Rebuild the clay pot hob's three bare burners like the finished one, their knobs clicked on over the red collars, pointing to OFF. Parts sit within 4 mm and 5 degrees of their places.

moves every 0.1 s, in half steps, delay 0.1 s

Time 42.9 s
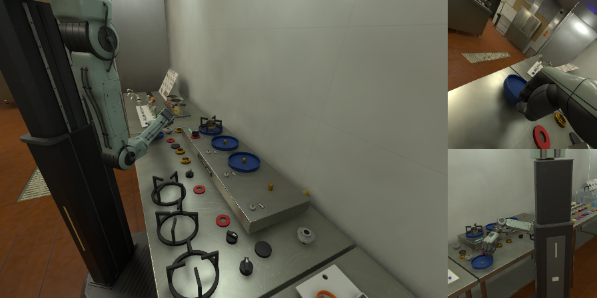C529 R400634532485597521443475578000t521549646i527566650m506564650r485570644e402607421

R550422479502516502500
R572436468502524502500t505541477i499470484m500484492
R586444462502528502500
R592450461502530502500
R592452461502532500500
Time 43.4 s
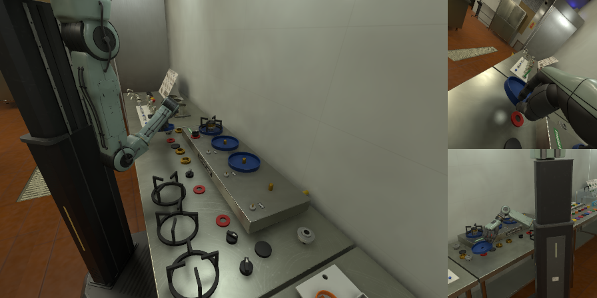C529 R419619524489596525462472588000t521549647i527566650m502563650r484568644e400607418

R589454459502532500500
R589452457502532500500
R589452457502534500500
R589452455500534500500
R588454453500534500500
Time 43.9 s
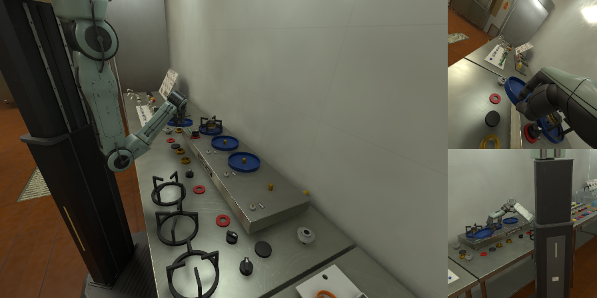C529 R444606513497596529491471595000t521549647i527566650m502563650r484568644e400607419

R588458451502536498500t504541477m505485491
R590466449502536498500
R589480443502536498500
R590492439502538498500
R588504435502538498500
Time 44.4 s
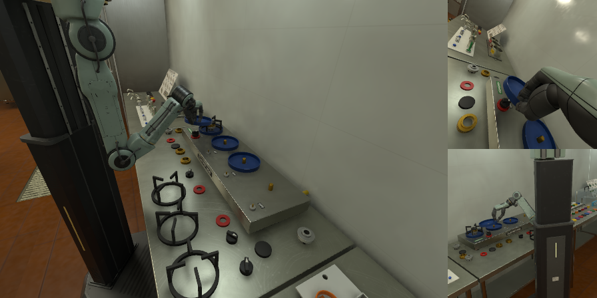C529 R471598496508595530526469591000t521549647i528566650m511564650r484569644e402607421

R588510433502538498500
R583514430502538498500
R581516426502538498500
R576516423501536496500
R574516419501536496500
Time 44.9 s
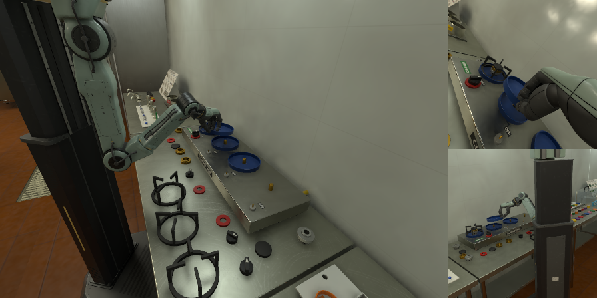C529 R491602478518594528553467578000t521549647i528566650m511564650r484569644e400607420

R569516416501536496500t504540477m496483490r500497499
R567516414501536496500
R563516413501536496500
R560514409501536496500i498469483m504486492
R556516405499534496500
